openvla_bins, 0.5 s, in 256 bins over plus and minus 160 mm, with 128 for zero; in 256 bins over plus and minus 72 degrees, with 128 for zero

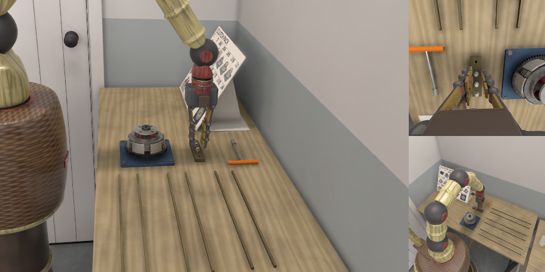R -19 12 1494, -7 90 44, -98 3 -20, 21. Base. Camera 1544, 6 -90 -44

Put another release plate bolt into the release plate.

128 139 134 128 128 128 41 128 128 128
